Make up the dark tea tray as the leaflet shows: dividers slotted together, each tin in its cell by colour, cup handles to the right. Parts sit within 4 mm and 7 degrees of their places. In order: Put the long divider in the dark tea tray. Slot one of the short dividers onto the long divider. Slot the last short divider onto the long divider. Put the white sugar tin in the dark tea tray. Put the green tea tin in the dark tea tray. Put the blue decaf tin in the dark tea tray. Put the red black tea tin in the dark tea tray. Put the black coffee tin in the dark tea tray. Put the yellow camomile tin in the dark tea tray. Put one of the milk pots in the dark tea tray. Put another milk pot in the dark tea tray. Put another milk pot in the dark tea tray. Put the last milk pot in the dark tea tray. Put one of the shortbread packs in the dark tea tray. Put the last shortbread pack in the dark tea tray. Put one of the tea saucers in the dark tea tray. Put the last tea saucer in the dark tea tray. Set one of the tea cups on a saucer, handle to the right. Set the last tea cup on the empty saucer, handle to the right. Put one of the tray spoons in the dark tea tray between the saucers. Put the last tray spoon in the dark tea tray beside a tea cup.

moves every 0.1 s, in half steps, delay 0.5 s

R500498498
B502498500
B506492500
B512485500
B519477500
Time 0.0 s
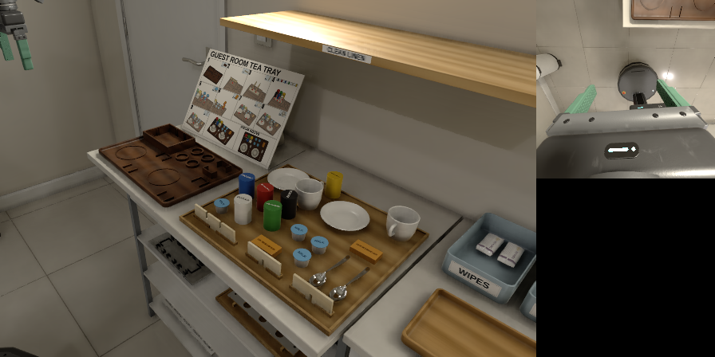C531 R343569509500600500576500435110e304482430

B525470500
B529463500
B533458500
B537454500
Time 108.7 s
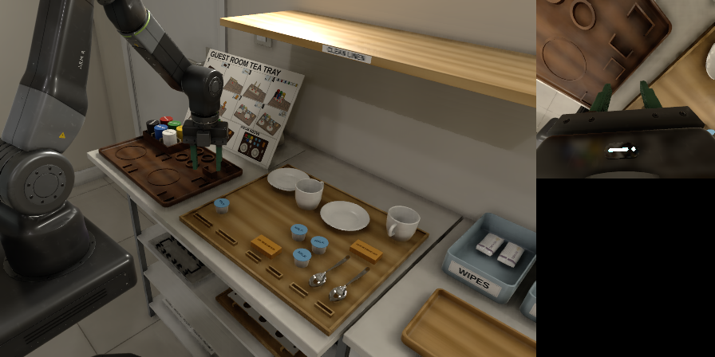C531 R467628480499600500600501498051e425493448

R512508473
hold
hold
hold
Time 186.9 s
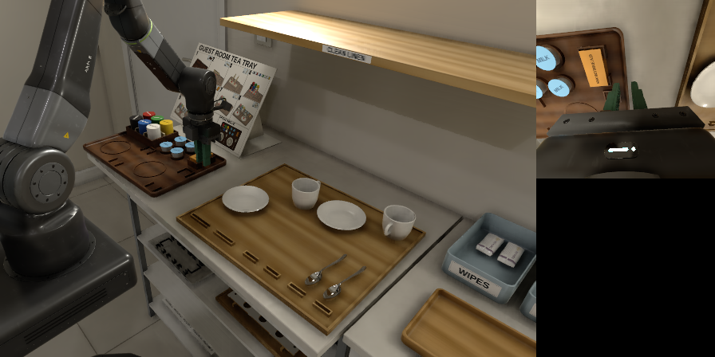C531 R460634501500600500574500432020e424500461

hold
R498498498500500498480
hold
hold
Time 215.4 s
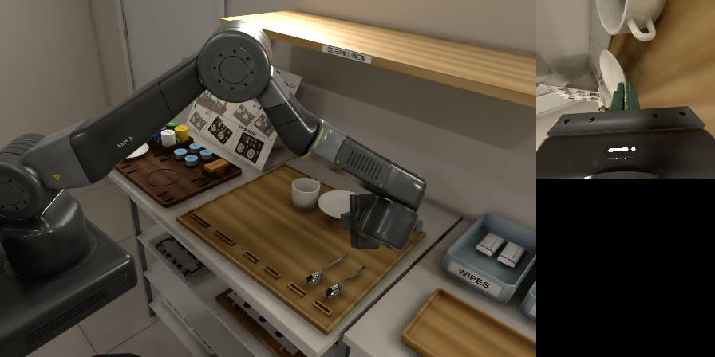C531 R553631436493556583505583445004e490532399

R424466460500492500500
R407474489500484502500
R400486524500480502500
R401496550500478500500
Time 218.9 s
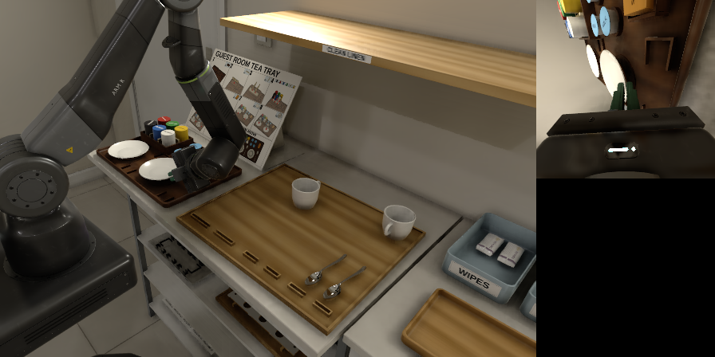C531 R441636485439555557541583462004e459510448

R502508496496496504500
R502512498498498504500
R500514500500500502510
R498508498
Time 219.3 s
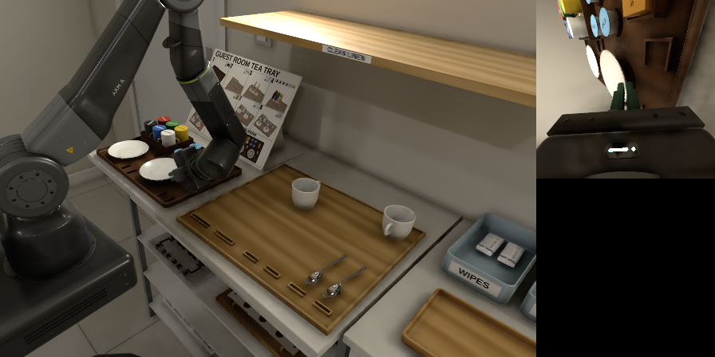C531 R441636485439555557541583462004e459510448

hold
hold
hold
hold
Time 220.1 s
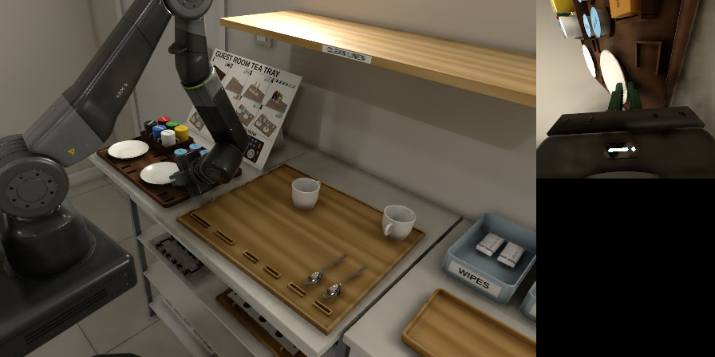C531 R442638485437555555539583461013e461513449

R523472485505490484500
R523478491509484477519
R528482494510480471500
R535484492510478471527
R543484490510478471500
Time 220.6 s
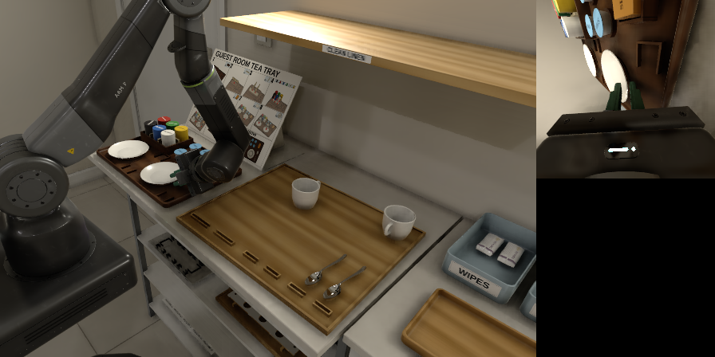C531 R443637484437556554541583462014e461512448

R549488489508478472509
R551490489508476472500
R551492489508476472509
R551492489508476472500
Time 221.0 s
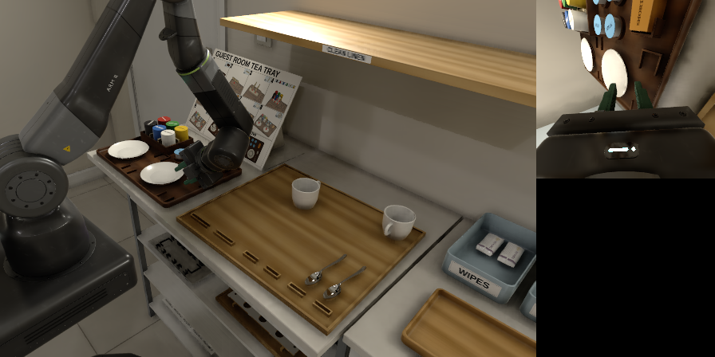C531 R449632482442564551560576473041e456506444

R551492489506476472508
R551492489506474474500
R551492489506474474509
R551492489504474474500
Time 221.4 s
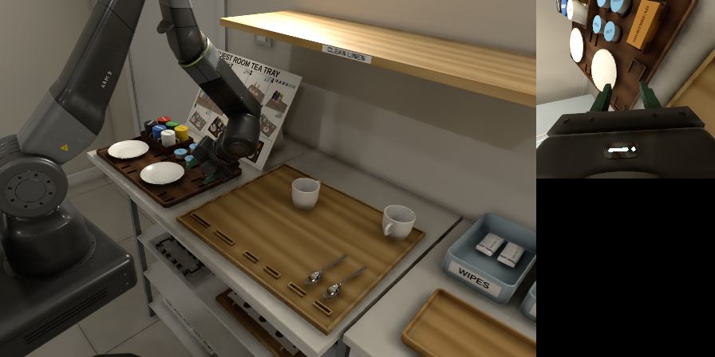C531 R460630479447572545577562490059e453502441

R551492489503472476509
R549492489503470476500
R551492489503472476500
R551492489503472476500
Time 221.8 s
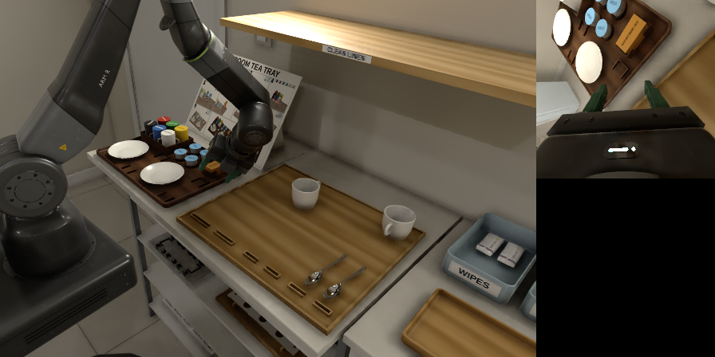C531 R472628477454580539588546509076e452501439

R551492489501470478500
R551492489499470478500
R551492487499470480500
R551492487499470480500
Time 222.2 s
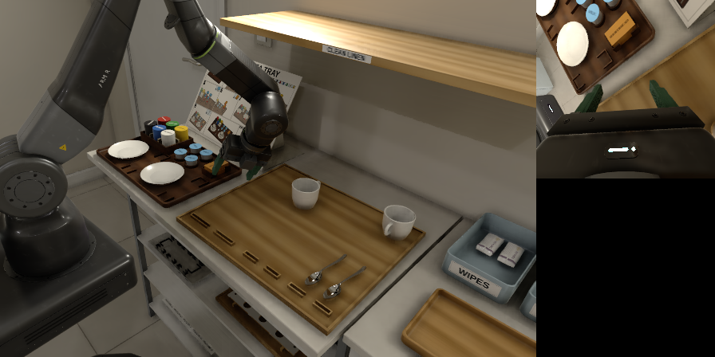C531 R482627475461586533591531527085e452501438

R553492489499468480500
R551492489499468480500
R551492489497468480500
R551492489497468482500
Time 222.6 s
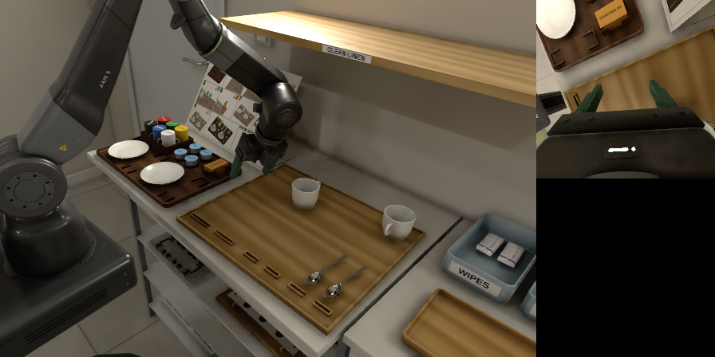C531 R495625472470592526585514550085e453501438

R551492489495468484500
R551494489495468484500
R551496489495468482500
R549498489493468484500
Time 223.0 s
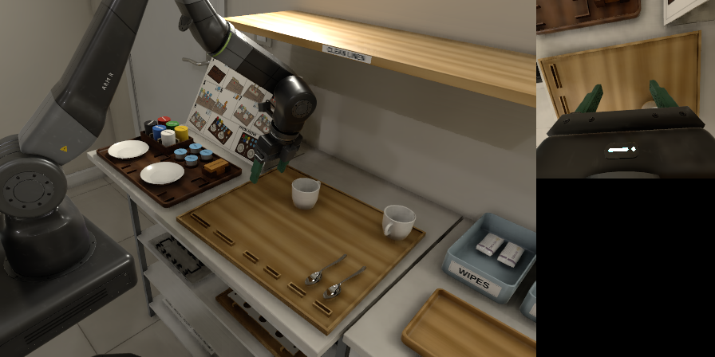C531 R507624470478596519572503569085e455503438

R545498489493466486500
R537502490493466486500
R529504492493468486500
R518504495493474490500
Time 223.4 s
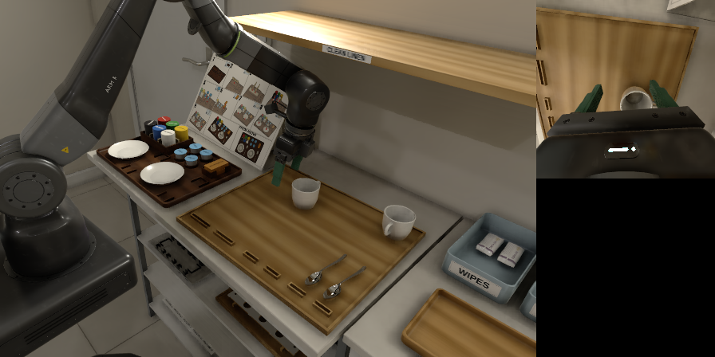C531 R519622467486598511552498585085e458505439

R510504497494482492500
hold
hold
R498498500500500500500
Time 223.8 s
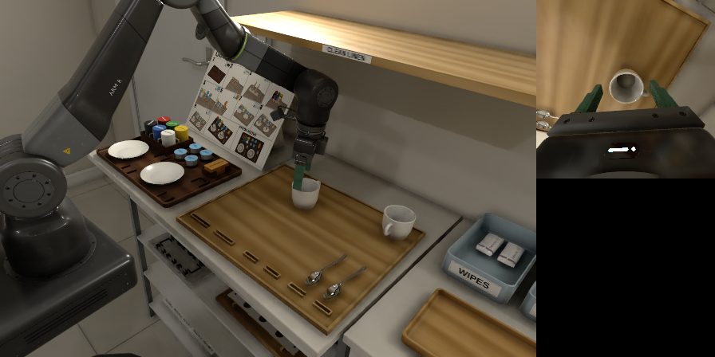C531 R528623465495600504529498596085e460508440

hold
R498502500
R496518500
R496534500
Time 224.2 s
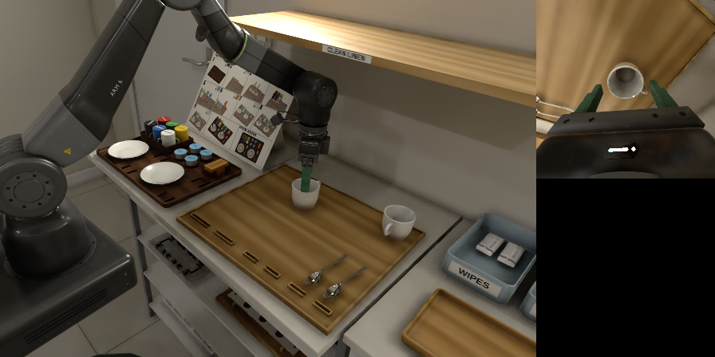C531 R531624465500600500518500598085e461508442

R498542500
R498538500
R498522498
hold
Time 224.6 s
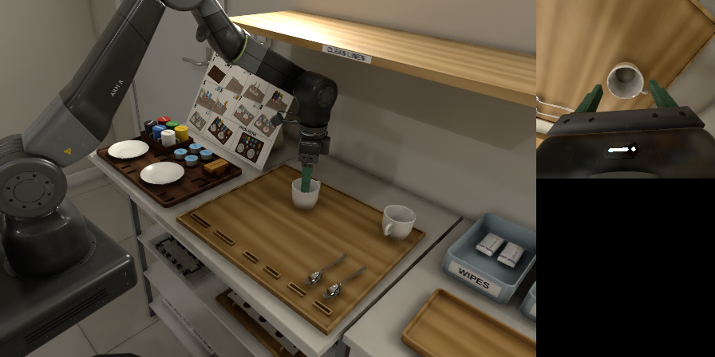C531 R531625465500600500518500598085e461509442

hold
R498498500500500500479
hold
hold
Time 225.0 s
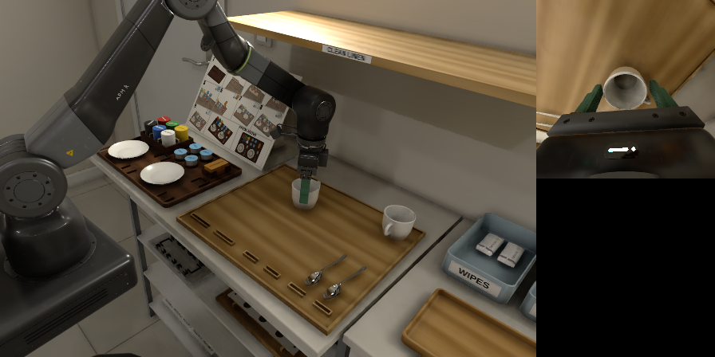C531 R531633465500600500518500598085e464512444

hold
R496498500
hold
R498498500500500500492
R498498500
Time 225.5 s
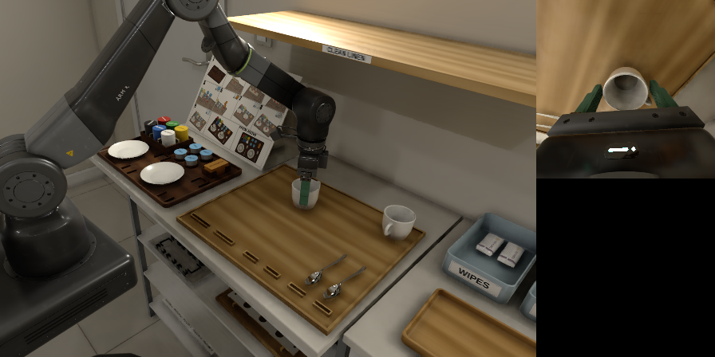C531 R531633465500600500518500598077e465513444

hold
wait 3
R496498500
hold
hold
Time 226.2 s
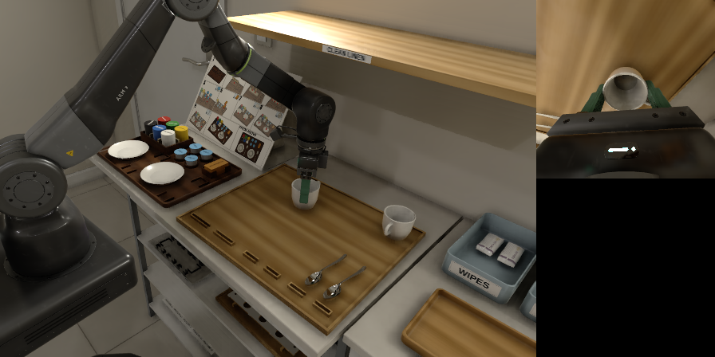C531 R531633465500600500518500598070e465513444

hold
R490476503500506500500
R477456509500514500500
R447456523500522498500
R418468537500528498500
R403476546500530500500
R401480546500532502500
R401484546500532500500
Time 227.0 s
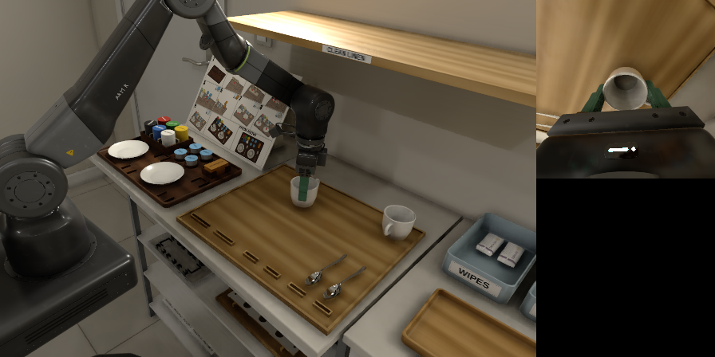C531 R530632465499600500520500598070e464512444

R399484546500530500500
R399484546500530502500
R401486546500530502500
R401488546500530500500
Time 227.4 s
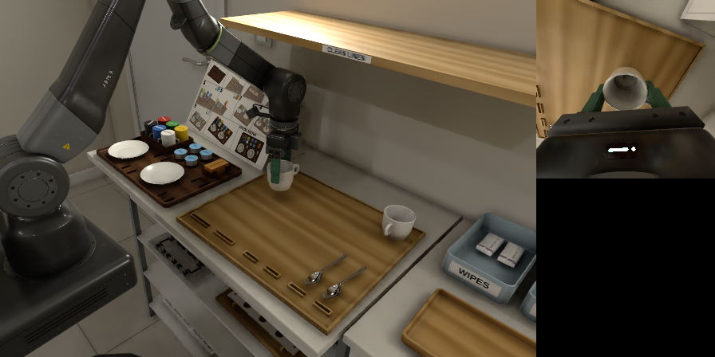C531 R515625472500600500539500592070e452503445

R399490544500530500500
R399492544502530500500
R401496546502532502500
R401500546500532502500
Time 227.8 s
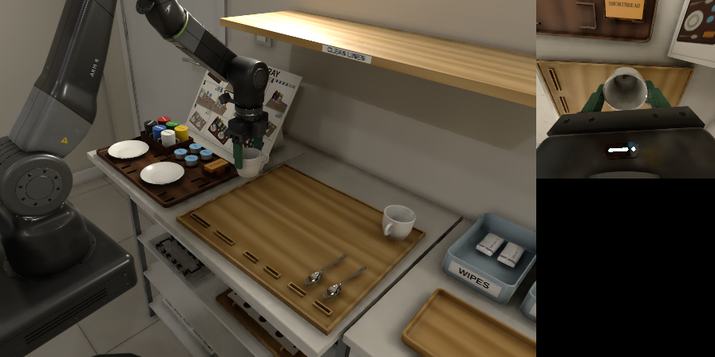C531 R490621484500600500562500579070e438497447

R401500546500530500500
R399498546502530500500
R399496546502530502500
R401496544500530502500
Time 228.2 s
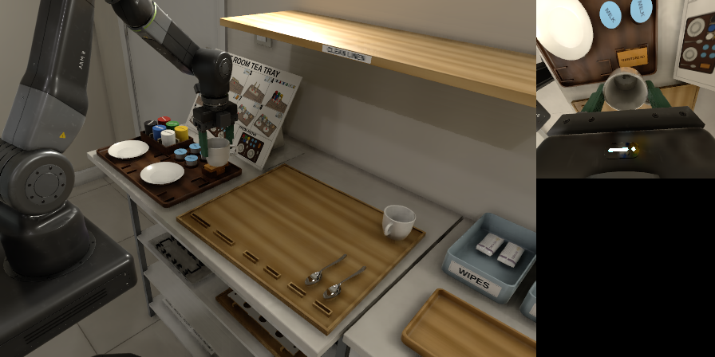C531 R469619494501600500578500563070e425493449

R401496544500532500500
R401496546502532500500
R401496546502530502500
R403500546500530502500
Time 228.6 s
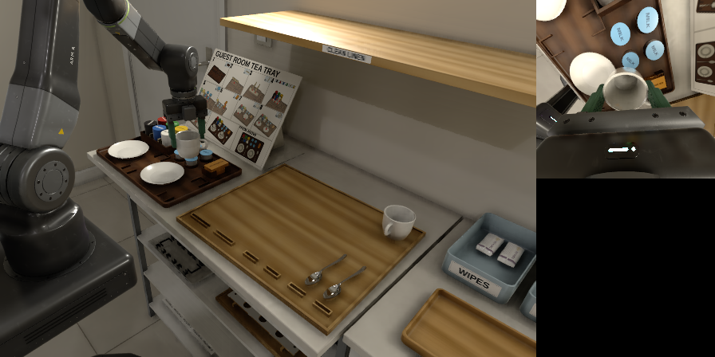C531 R450620504501600500589499545070e414492453

R403508546500530502500
R405518545502532500500
R411526541502530500500
R438532528500526502500
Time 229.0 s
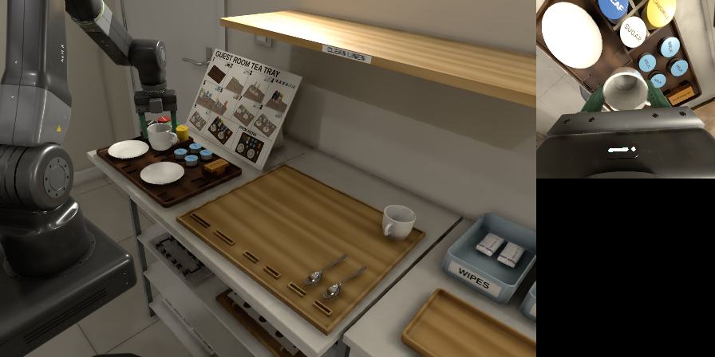C531 R428619514501600500597499523070e404493456

R467532514500520502500
R490518503
R498504500502502500500
hold
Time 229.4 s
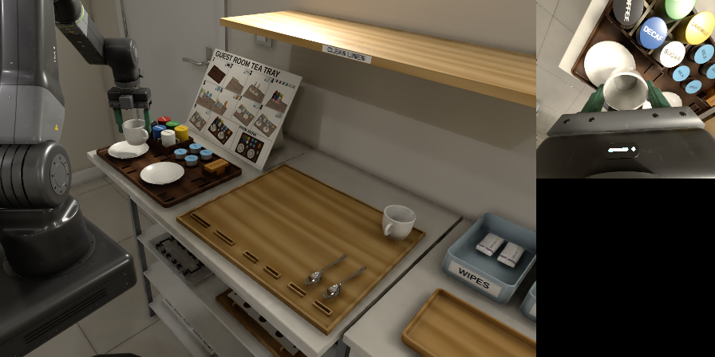C531 R407621524501600500600499500070e394496461

hold
hold
hold
R502498496
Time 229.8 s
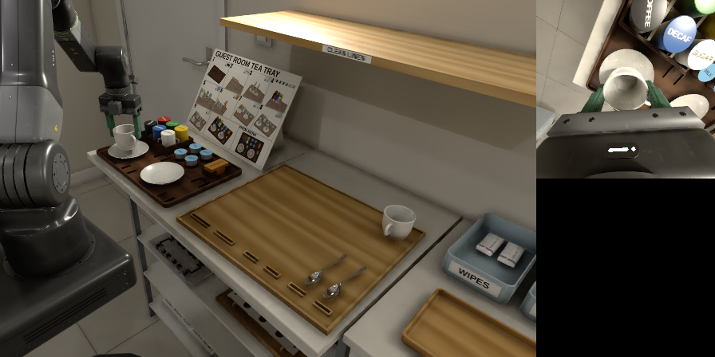C531 R397628528500600499599500485070e389500467

R504498496
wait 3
R500504494
R501512490498500500500
R500520492
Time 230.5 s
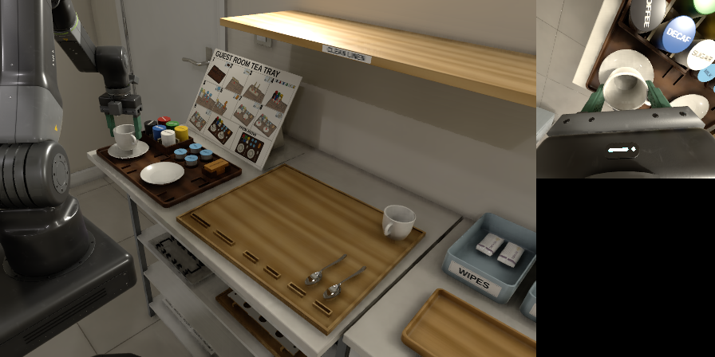C531 R398628528500600500599500485070e389500467

R500522496500500502512
R500514498
R502502498
hold
hold
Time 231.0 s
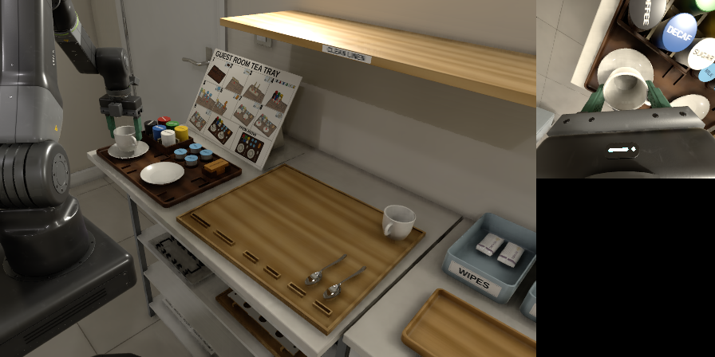C531 R398629528500600499599500485070e389501468

hold
hold
hold
R500470498
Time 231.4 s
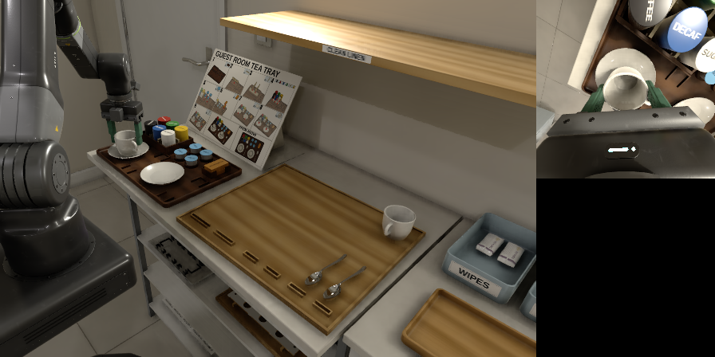C531 R398632527499600499599501485070e389502470

R502440496
R509416490500502500500
R521412483500506500500
R550442467500514500500
R579480449500520500500
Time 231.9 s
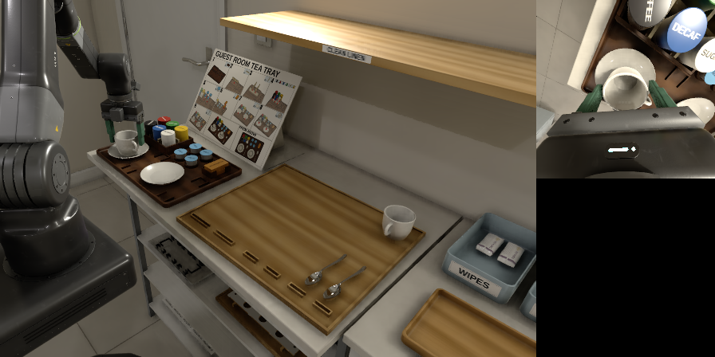C531 R398632527499600499599500485082e389502470

R594500439500524500500
R594504437500524498500
R592506437498522498500
R592504437498522500500
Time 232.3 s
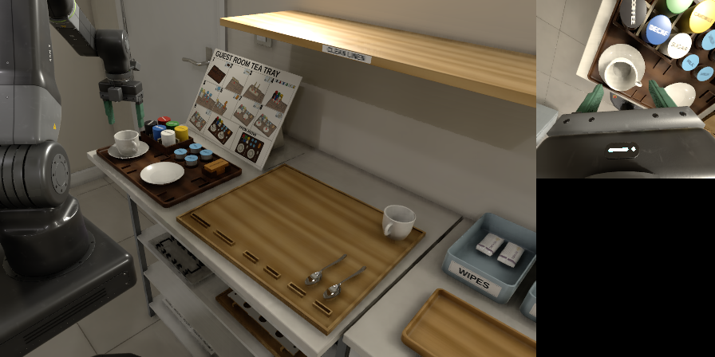C531 R401615525499600500598501482082e391495459

R594504439500524500500
R594504439500524498500
R592506439500524498500
R592506439500524498500
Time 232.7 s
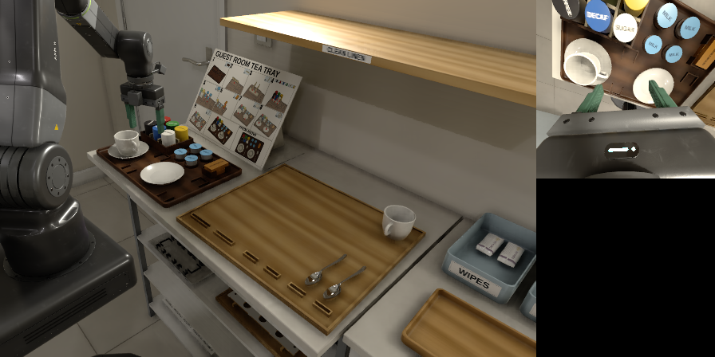C531 R421615512500600500594500465082e400490452

R594504439500522498500
R594504439500522498500
R592504439498524500500
R592504439498524500503
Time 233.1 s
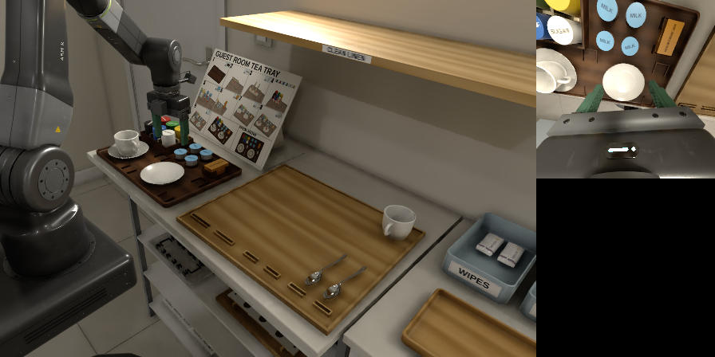C531 R441616499499600500586501449082e409489447

R594506439500522498500
R594506439500522498500
R594506441498524498500
R594506441498524498500
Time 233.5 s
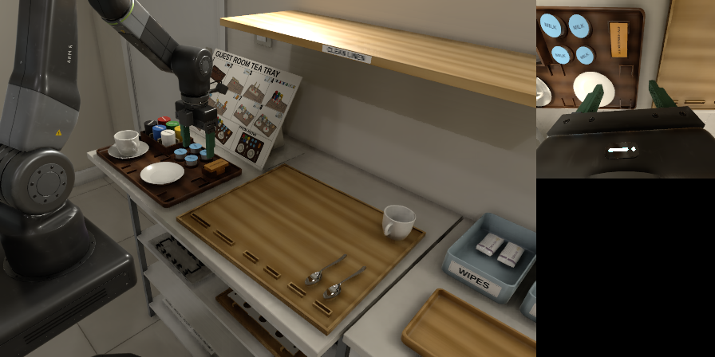C531 R462617486499600500576501435082e418489443

R594504441500524498500
R592504441500524498500
R592506441500522498500
R592506441500522500500
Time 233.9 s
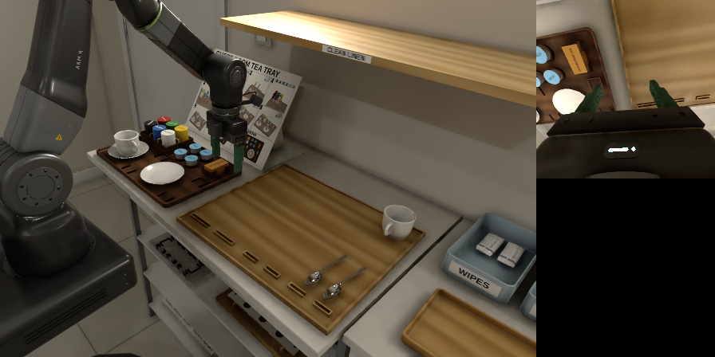C531 R482618473499600500563501422085e429490440

R592506441498524500500
R594504441498524498500
R592504441500524498500
R590504441500524498500
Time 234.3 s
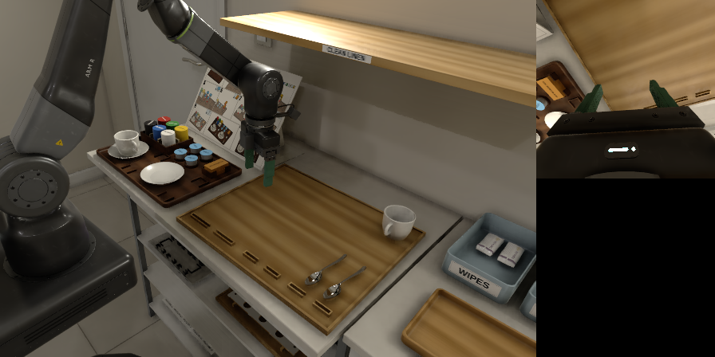C531 R502620460499600500548501412085e441494437

R592506441500522498500
R591506443500522498500
R593504449498524500500
R597502460498524500500
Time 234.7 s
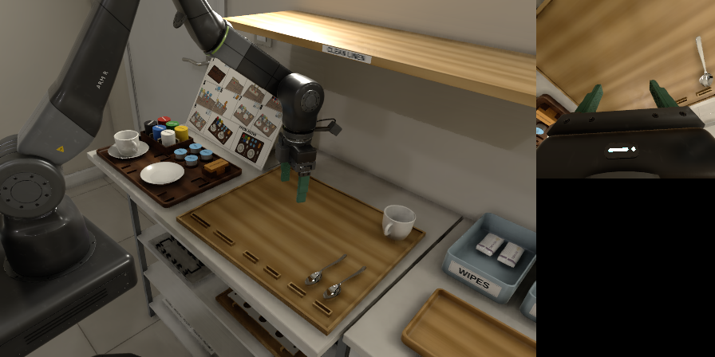C531 R523621448499600500532500405085e454500433

R603504478500526498500
R605502494500526498500
R603500512500524498500
R599500526500522498500
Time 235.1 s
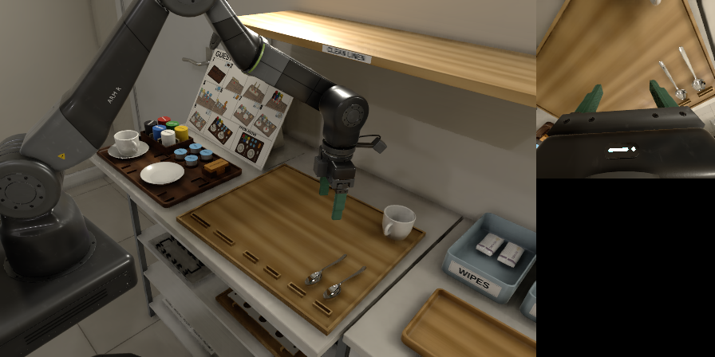C531 R544623435500600500514501401085e467508428

R580500529500518498500
R557498523500514498500
R527496514500508498500
hold
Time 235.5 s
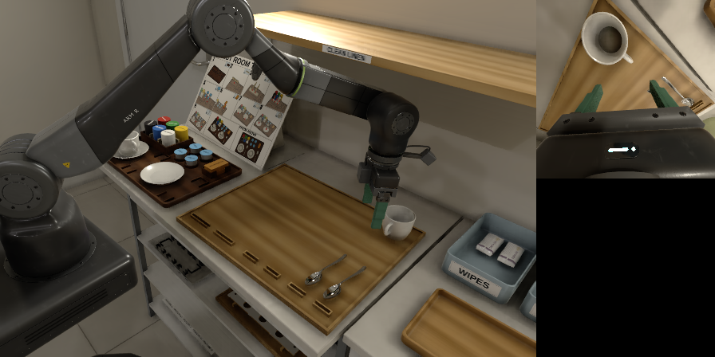C531 R567623431499600500495500400085e481523426

hold
hold
R498498500
hold
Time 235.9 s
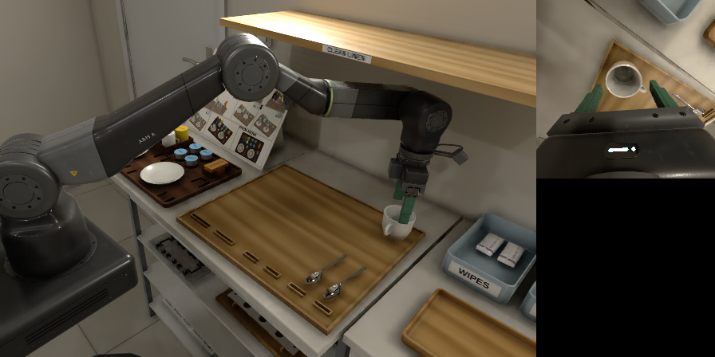C531 R583624436500600500482500402085e492542429

R496508500
R496526502
R496540502
R498542500
R496530500
